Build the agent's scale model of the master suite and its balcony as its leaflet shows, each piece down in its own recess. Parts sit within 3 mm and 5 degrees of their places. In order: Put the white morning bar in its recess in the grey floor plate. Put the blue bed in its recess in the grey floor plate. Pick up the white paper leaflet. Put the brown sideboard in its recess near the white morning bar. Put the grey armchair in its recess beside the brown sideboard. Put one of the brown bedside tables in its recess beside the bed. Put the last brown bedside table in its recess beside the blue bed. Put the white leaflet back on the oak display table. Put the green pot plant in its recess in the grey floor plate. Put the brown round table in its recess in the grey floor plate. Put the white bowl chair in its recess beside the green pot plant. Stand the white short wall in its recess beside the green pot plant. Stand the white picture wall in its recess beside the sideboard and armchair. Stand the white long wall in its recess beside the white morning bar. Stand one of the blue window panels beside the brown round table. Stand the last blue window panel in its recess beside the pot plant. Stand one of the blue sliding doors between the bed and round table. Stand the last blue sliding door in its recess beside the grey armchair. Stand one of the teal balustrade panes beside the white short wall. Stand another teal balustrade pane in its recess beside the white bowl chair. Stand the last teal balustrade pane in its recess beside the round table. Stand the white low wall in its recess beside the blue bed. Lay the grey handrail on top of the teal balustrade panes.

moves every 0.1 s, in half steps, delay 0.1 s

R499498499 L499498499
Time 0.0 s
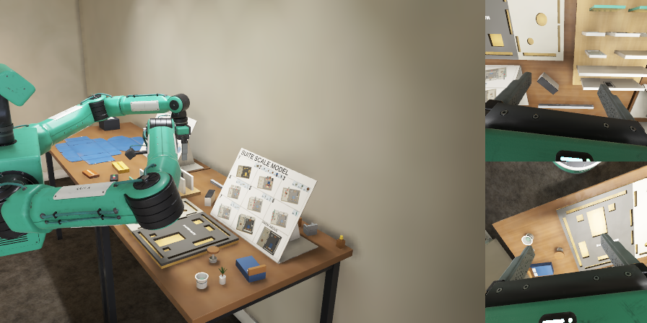C519 R442631533499600500454500589110e455590442 L438635647500600500454500589110e348592670

R499496499 L499496499
R499488499e501492501 L499488499e504492498
R497478500e501480501 L499476499e504480498
R496468499e501470501 L496466499e504470498
R497460497e500464503 L496460499e504464498
R499450499e500460503 L499452499e506460497
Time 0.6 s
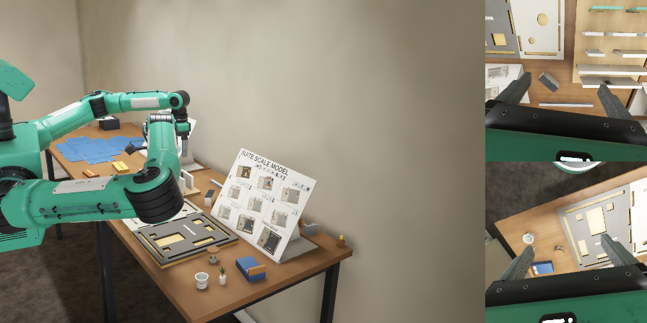C519 R441625533499600500454500589110e455583441 L438629647500600500454500589110e348586670

R499452499e502460504 L499452499e506460497
R499454499e502460504 L499452499e506458497
R499456499e502460504 L497454500e504460498
R497456500e502460504 L497456500e504460498
R497458500e500460503 L499458499e504460498
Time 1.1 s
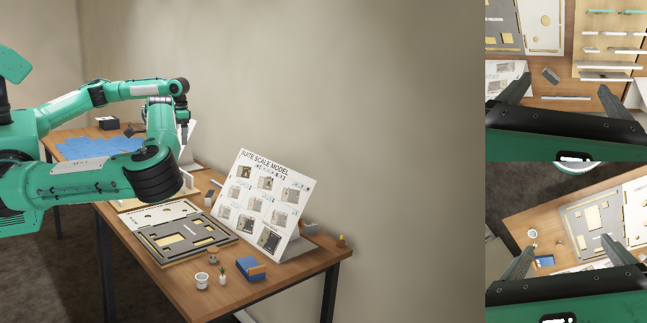C519 R442614533499600500454500589110e455574442 L438617647500600500454500589110e348576669

R499460499e500462503 L499460499e506462497
R499462499e501466501 L497462497e504466498
R499462499e503466503 L499462499e504466498
R499460499e503462503 L497460500e504462498
R499454499e500458503 L497454500e504458498
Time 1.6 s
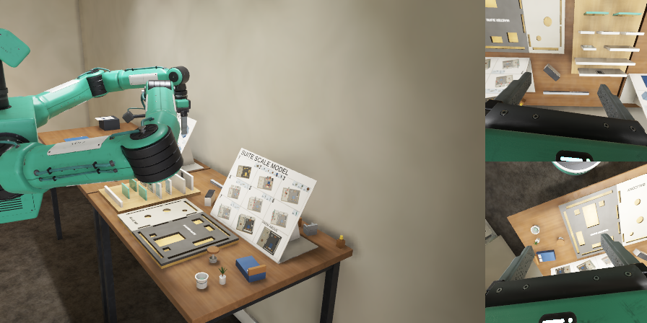C519 R442602533499600500454500589110e455560442 L438605647500600500454500589110e348563670

R497456500e500460503 L497456497e506460497
R497462500e502464504 L497460497e506466497
R499466499e501468501 L499464499e504468498
R499464499e501466501 L499464499e504466498
R497462497e501464501 L499462499e504464498
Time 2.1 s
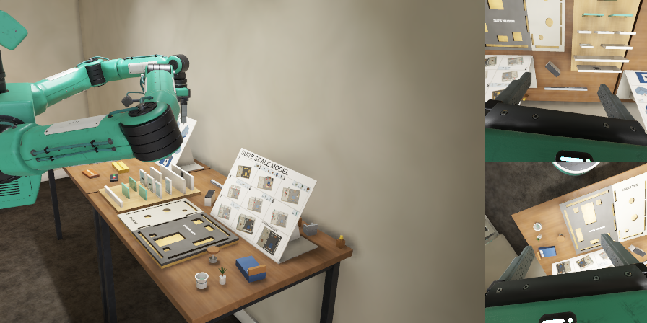C519 R442591533499600500454500589110e455550442 L438595647500600500454500589110e348552669

R496458499e503462503 L497458500e504460498
R497454500e502460504 L496454499e504458498
R499456499e500460503 L497456497e506460497
R499462499e501464501 L499462499e506466497
R499470499e501468501 L499468499e506468500
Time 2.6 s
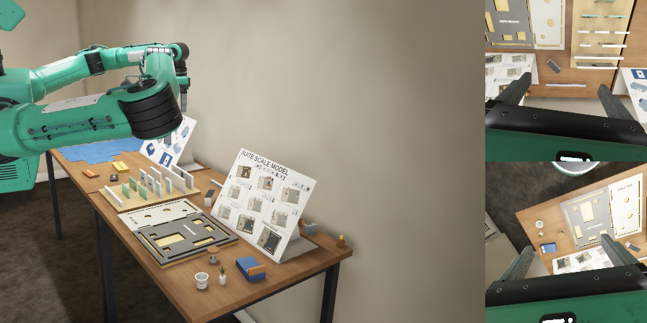C519 R442580533499600500454500589110e455538442 L438583647500600500454500589110e348541669

R499478499e503474503 L499478499e506474500
Re501488501 L499490499e503488500
R496496499
L497496500
hold
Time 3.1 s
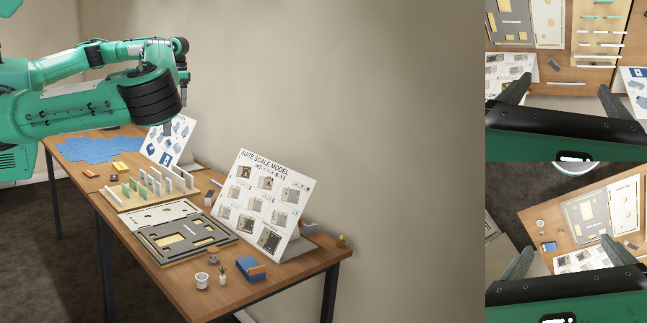C519 R442576533499600500454500589110e455535441 L438580647500600500454500589110e348538670

hold
hold
B503498502
R499498499 B510493507
B520487514
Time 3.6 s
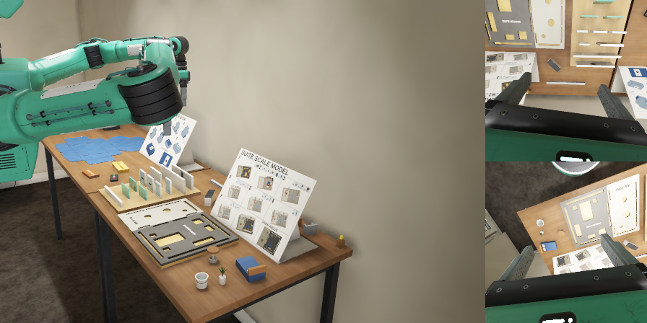C519 R443576534500600500453500588110e458535443 L438579648500600500454500589110e348538670

B529482520
B537477524
B543473529
B548470532
B550469534
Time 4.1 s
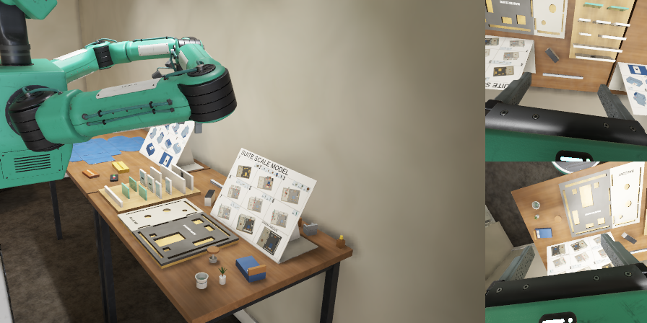C519 R464576544499600499446500584110e482535452 L449580657500600500446500584110e356538670

B551468535
B550469534
B547471532
B543473529
B537477525
